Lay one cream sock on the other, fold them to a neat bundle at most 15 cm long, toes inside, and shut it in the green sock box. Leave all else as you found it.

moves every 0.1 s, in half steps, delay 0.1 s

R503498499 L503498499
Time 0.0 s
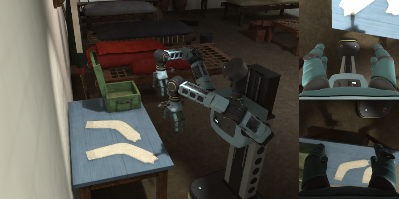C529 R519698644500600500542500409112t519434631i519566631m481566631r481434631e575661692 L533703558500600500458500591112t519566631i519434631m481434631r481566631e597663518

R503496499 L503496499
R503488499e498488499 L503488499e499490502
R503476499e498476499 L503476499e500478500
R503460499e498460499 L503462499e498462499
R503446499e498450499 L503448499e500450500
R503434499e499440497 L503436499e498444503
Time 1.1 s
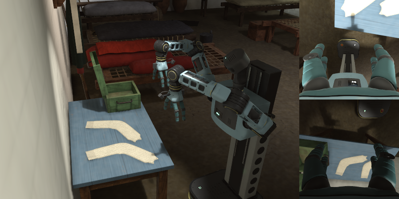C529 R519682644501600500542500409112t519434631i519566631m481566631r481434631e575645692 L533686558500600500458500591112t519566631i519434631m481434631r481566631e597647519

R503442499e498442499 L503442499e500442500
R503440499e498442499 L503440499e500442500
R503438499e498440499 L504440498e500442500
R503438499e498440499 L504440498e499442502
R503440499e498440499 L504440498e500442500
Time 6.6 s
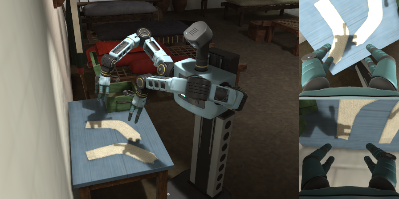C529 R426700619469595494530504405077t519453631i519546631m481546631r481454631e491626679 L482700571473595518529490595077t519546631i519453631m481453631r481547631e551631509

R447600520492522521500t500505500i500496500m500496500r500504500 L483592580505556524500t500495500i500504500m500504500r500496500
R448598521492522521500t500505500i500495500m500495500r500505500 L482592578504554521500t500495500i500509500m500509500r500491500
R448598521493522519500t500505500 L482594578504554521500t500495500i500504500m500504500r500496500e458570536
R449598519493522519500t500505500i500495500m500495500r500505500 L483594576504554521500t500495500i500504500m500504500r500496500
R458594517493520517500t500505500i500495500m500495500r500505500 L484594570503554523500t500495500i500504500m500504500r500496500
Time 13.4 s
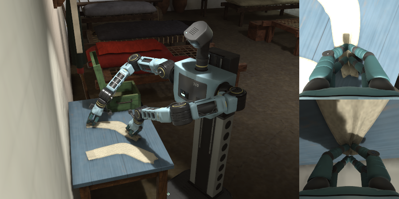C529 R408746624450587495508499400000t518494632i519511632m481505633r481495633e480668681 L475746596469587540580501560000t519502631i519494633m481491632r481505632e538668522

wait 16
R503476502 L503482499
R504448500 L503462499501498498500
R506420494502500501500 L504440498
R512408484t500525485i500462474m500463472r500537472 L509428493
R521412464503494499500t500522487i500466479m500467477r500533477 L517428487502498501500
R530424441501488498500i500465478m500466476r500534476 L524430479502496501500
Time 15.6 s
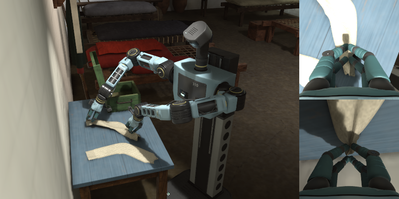C529 R408737623450586496508500400000t518495632i519511632m481505633r481495633e478656680 L475739596470587540579500561000t519502631i519494633m481491632r481506632e539664520

R536446419500482500500t501525484i500462474m500463472r500537472e502586504 L536438466501488498500
R541464406500480500500t501527482i500459470m500460467r500540467e505650496 L548448454501480498500
R544476398500480500500t500530480i500456466m500457463r500543463 L558460446500476500500
R546478390500480500500 L563470440500474500500
R548482384499478502500 L566478435500476500500
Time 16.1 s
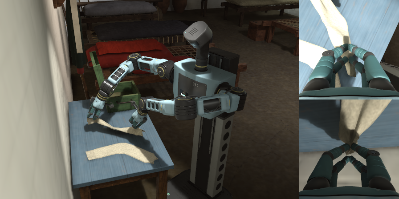C529 R415727609451587492518501402000t518495632i519511632m481505633r481495633e479669679 L482727589466586537574500568000t519502631i519494633m481491632r481505632e543653511

R547482381499478502500t500528482i500458469m500460467r500541467 L568482431501476498500
R546484383499478502500t500522487i500465478m500466476r500534476 L568484431499476497500
R545484388500478500500t500517491i500473485m500474484r500526484e473552419 L566486435499476497500
R542486397500480500500t500516492i500474487m500475486r500525486 L561488441498478499500
R538488411500482500500 L552490452500482500500
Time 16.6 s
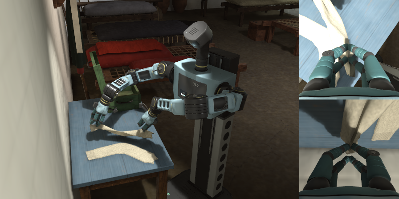C529 R423724586453587485532501405000t518495632i519511632m481505633r481495633e475689665 L494723576461586531561499579000t519502631i519494633m481491632r481505632e552646499

R527490439 L535494467500488500500e528486477
R516494465499492502500 L522496483
hold
Rr500526485
hold
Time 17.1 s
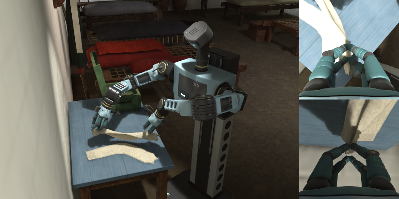C529 R428722574454587481540501408000t518494632i519511633m481505633r481495633e473693656 L500722570458586528555499584000t519502631i519494633m481491632r481505632e558643494

Rm500474485 L503500499
hold
hold
R503500502
L503502499
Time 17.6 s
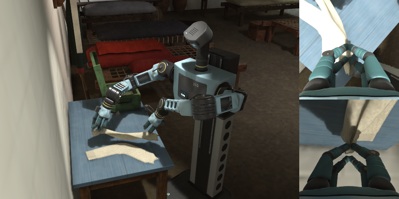C529 R428722574454587480540501408000t518494632i519511633m481505633r481495633e473693656 L500722570458586528555499584000t519502631i519494633m481491632r481505632e558643494

hold
hold
hold
hold
hold
L502498501
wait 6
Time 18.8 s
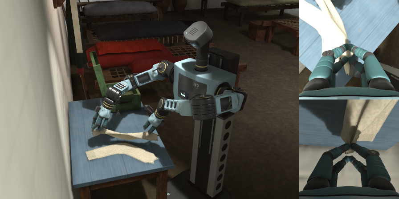C529 R428723574454587480540501408000t518494632i519511633m481505633r481495633e473693657 L500722570458586528555499584000t519502631i519494633m481491632r481505632e558643494

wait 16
R496516479 L496516479
R489532459 L491534460498498499500
R484548440498500499500 L484550440
R482554432t500517491i500472485m500472483r500527483 L482556432
R484556433t500520489i500468482m500469480r500531480 L484558433
R486556436t500523487i500465478m500465476r500535476 L485556435499500502500
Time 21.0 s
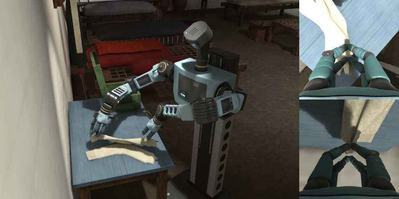C529 R426729567455587480540500408000t518494632i519511633m481505633r481495633e472697649 L498729562459587527554499584000t519502631i519494633m481491632r481505632e559647491

R489554440t500525484i500462473m500462471r500538471 L489554440
R491550444t500527482i500459470m500459467r500541467 L491552444
R493546452t500530480i500456466m500457463r500543463 L495548453
R496542463 L495542462
R498528476 L498530476m500541467
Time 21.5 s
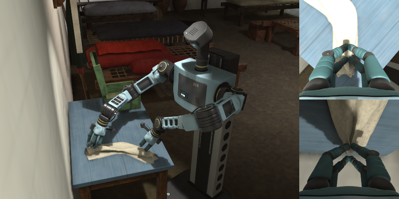C529 R423739555455587480540500408000t518495632i519511633m481505633r481495633e473701638 L495739551458587527554500584000t519502631i519494633m481491632r481505632e562652487

hold
R502504497t500525484i500462473m500462471r500538471
Rt500520489i500469482m500470480r500530480
Rt500516492i500474487m500475485r500525485
hold
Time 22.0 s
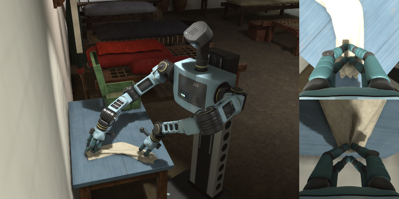C529 R422743552454587480540500408000t518494632i519511633m481505633r481495633e474703635 L495743548458587527554500584000t519502631i519494633m481493631r481505632e563654487

Lm500539469
Lm500538470
hold
hold
hold
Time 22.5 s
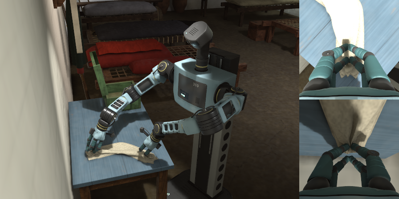C529 R422743552454587480540500408000t518494632i519511633m481505633r481495633e474703635 L495743548458587527554500584000t519502631i519494633m481495630r481506632e563654487

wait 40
Li500544463m500537470
Rt500512494i500479490m500480489r500520489 Lt500477485i500538472m500531478r500467475
Rt500501497i500492495m500496495r500504495 L502498501t500495495i500515489m500511493r500487491
Rt500497499i500497498m500503498r500497498 Lt500504499i500501497m500499500r500500498
R502498501t500489499i500507498m500511498r500489498 Lt500514500i500489498m500488501r500511499
Rt500494500i500503499m500506499r500494499 L502498501500502500500t500506500i500495499m500493501r500505499
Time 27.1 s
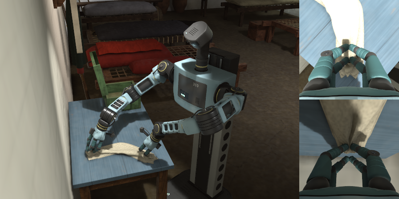C529 R422743552454587480540500408002t518491631i519510631m481507631r481493631e474703635 L494743548458587527554500584000t519506631i519493632m481493630r481509632e563654487

Rt500488500i500511500m500511500r500489500 Lt500512500i500488499m500486500r500513499
R502496501t500495500i500506500m500506500r500494500 L503496502t500504500i500495500m500495500r500506500e494490506
R502490501t500493500i500508500m500509500r500491500 L503490502t500509500i500490500m500491500r500509500e499488502
R502484501t500496500i500506500m500507500r500493500 L503482502i500494500m500495500r500505500e502482501
R502474501t500494500i500506500m500507500r500493500 L502474501t500508500i500492500m500493500r500507500
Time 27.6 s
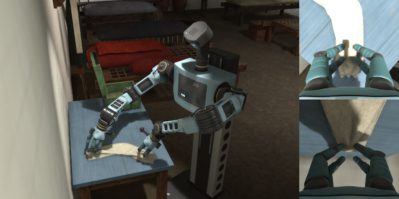C529 R422743552454587480540500408024t518479631i519520631m481519631r481481631e474702635 L495742548458587527555500584022t519519631i519481631m481480631r481520631e563653487

R503466499503496499500t500495500i500506500m500506500r500494500 L504464498
R503446499513484498500t500496500m500505500r500495500 L508440486497500494500i500496500
R507432500524468498500t500496500i500505500m500505500r500495500 L518422469493500489500m500498500
R528432496538452499500i500503500 L539424435490500482500
R555446493546440497500t500496500i500504500m500504500r500496500 L558440402486500480500
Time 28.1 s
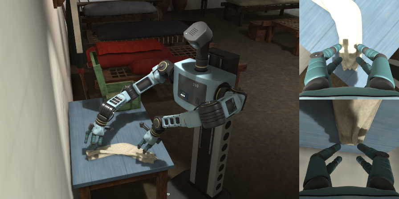C529 R423734552457588482549506413039t518473631i519527631m481527631r481473631e472700634 L496733545461589525555500584035t519526631i519475631m481474631r481526631e565646487

R583466489550434497500 L572456378485500477500
R600482487553432497500t500497500i500503500m500503500r500497500e483464467 L579466366485500477500e602478460
R610494486554432495500e480456463 L581470362485500477500e602484465
R615498486554430495500t500497500i500503500m500503500r500497500e476444458 L581472362485500477500e600488473
R617502487554430495500e478440450 L581472362486500476500e598502476
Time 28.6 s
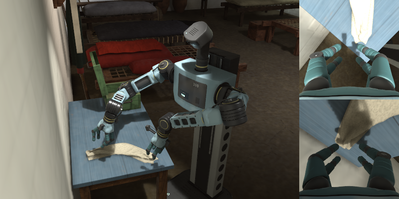C529 R439729550464593495581529448046t518469631i519531631m481531631r481469631e468693628 L509724521474595517555501584035t519526631i519474631m481474631r481526631e583639480

R618502488554430495500t500497500i500504500m500504500r500496500e483442441 L580472361486500476500e594516479
R618502488554432495500m500503500r500497500e488438430 L580472361486500476500
R618502488552432494500t500497500i500504500m500504500r500496500e494432420 L580472361485500477500
R617502487554432495500e501428412 L580472361484500476500e569516494
R617502490554432495500t500497500i500503500m500503500r500497500e512426405 L578472365484500476500e560520496
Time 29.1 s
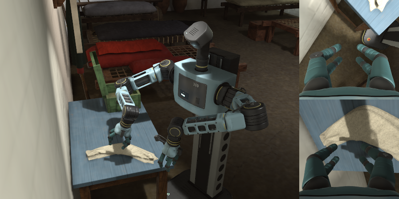C529 R464729547464592514593535508055t518464631i519536631m481536631r481464631e464679614 L526718491489599507555500584035t519526631i519474631m481474631r481526631e605641476

R617502490554432495500e524424396 L571476379487498478500
R617502490554432495500t500497500i500503500m500503500r500497500e537426394 L560480398488498481500
R617502490554432495500e552426389 L541486431
R614504491554432495500t500497500i500504500m500504500r500496500e567426386 L524492463
R607514491552432494500r500497500e581432390 Le500504500
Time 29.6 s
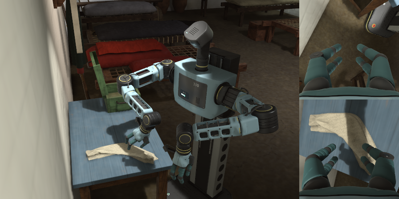C529 R484729545457586527580522555061t518461631i519538631m481538631r481462631e469667598 L536715473499600501554500584035t519526631i519474631m481474631r481526631e612643475

R595524493550436494500t500497500i500504500m500504500r500496500e589442400
R575540495538450495500t500497500e575476424
R557554499525468496500t500496500i500503500m500503500r500497500e559506447
R537564501
R522568502
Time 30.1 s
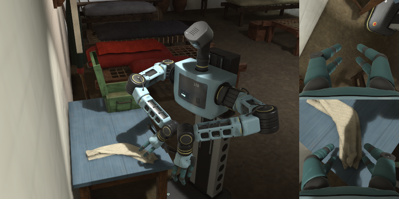C529 R501737544449579534555500583070t518456631i519543631m481543631r481457631e485660578 L537715472500600500554500584035t519526631i519474631m481474631r481526631e612644475

R511550502i500501500r500499500
hold
hold
hold
hold
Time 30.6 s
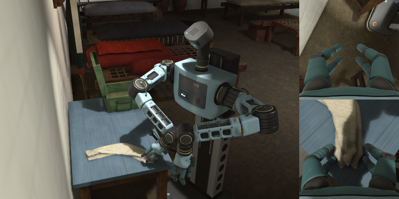C529 R502744544449579534555500584072t518456631i519543631m481543631r481456631e487663577 L537715472500600500554500584035t519526631i519474631m481474631r481526631e612644475

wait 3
R498500503 L498498503
L497496505
hold
L500498504
hold
hold
R501504503
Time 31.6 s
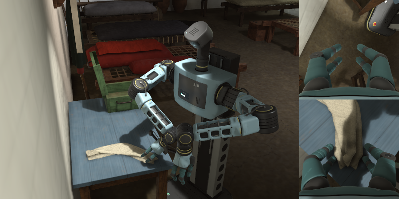C529 R502744544449579534555500584072t518456631i519544631m481543631r481456631e487663577 L537715472500600500554500584035t519526631i519474631m481474631r481526631e612644475

R499512502
R499516502
R499514502
Rt500505500i500495500m500495500r500505500
hold
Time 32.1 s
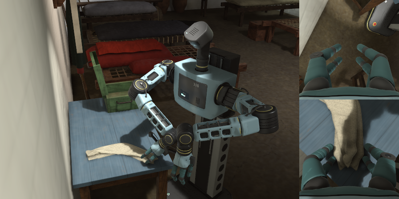C529 R502746544449579534555500584072t518456631i519543631m481543631r481456631e488665577 L537715472500600500554500584035t519526631i519474631m481474631r481526631e612644475

Rt500505500i500495500
Rt500505500i500495500m500495500r500505500
Rt500505500i500495500m500495500r500505500
Rt500505500i500495500m500495500r500505500
Rt500505500i500495500m500495500r500505500
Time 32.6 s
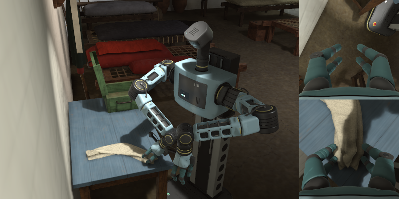C529 R502746544449579534555500584056t518464631i519536631m481538631r481461631e488665577 L537715472500600500554500584035t519526631i519474631m481474631r481526631e612644475

Rt500505500i500495500m500495500r500505500
Rt500505500i500495500m500495500r500505500
Rt500505500i500495500m500495500r500501500
Rt500505500i500495500m500495500r500499500
Rt500505500i500495500m500495500r500499500
Rt500505500i500495500m500495500
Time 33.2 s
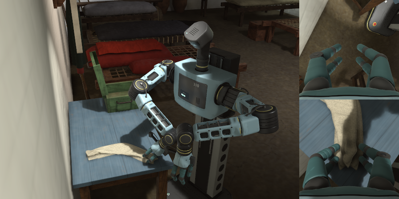C529 R502746544449579534555500584041t518472631i519529631m481533631r481465631e488665577 L537715472500600500554500584035t519526631i519474631m481474631r481526631e612644475

Rt500505500i500495500m500495500
Rt500505500i500495500m500495500
Rt500505500i500495500m500495500
Rt500505500i500495500m500494500
Rt500505500i500495500
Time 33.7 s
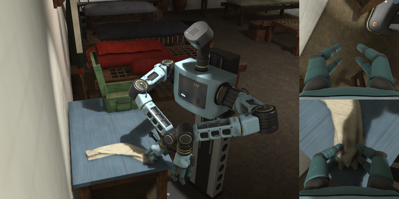C529 R502746544449579534555499584027t518479631i519522631m481529631r481464631e488665577 L537715472500600500554500584035t519526631i519474631m481474631r481526631e612644475

Rt500505500i500495500m500494500
Rt500505500i500495500m500494500
Rt500505500i500495500m500494499
Rt500505500i500495500m500494499
R499502502t500505500i500495500m500494499
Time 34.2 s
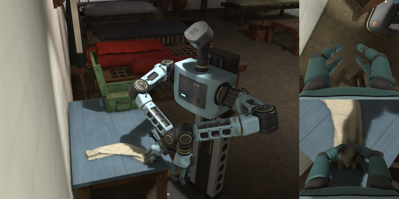C529 R502746544449579534555499584012t518487631i519515631m481525632r481464631e488665577 L537715472500600500554500584035t519526631i519474631m481474631r481526631e612644475

Rt500505500i500495500m500495500
R501502503499500502500t500505500i500495500m500495500
Rt500505500i500495500m500495500
R499502502t500505500i500495500m500495500
Rt500505500i500495500m500494500
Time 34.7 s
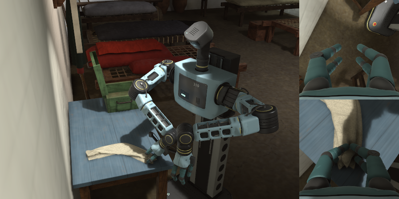C529 R502746544449579534555500584000t518494631i519509631m481521631r481464631e488665577 L537715472500600500554500584035t519526631i519474631m481474631r481526631e612644475

Rt500505500i500494500m500499500
Ri500492499
Rt500504498i500495498m500496499r500502500
Rt500511494i500484492m500484495r500514498
Rt500520488i500470481m500470487r500530492
Rt500528480i500459467m500460475r500542482
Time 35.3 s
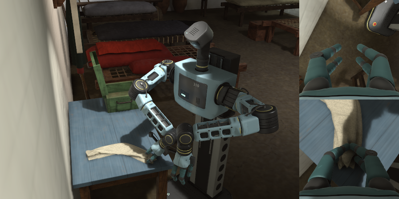C529 R502746544448579534555500584000t518497632i519508633m481514630r481470631e488665577 L537715472500600500554500584035t519526631i519474631m481474631r481526631e612644475

Rt500530479i500457464m500468477r500537482
Rt500525484i500462472m500483489r500520491
Rt500522487i500465476m500486492r500516494
R501498503i500464475r500517493
Rt501523486i500463475m500485491
Rt501524485i500462474m500484490r500519492
Ri500462473m500483489r500520491
R499498502t500525484i500461471m500482488r500521490
R490474506494496490500t500525483i500460470m500481487r500522489
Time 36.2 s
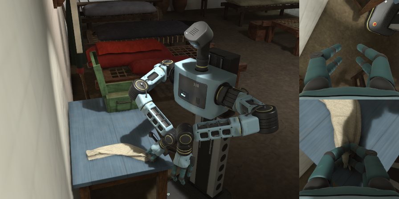C529 R502746544448579534555500584000t519498631i519507633m481501625r481484628e488665577 L537715472500600500554500584035t519526631i519474631m481474631r481526631e612644475

R479444508487488478500r500523489
R461414514481482465500t500526482i500459468m500480486r500523488
R447400520476478458500t500528480i500456464m500477483r500527485
R428400523475474453500i500456463m500477482
R411410524477472449500
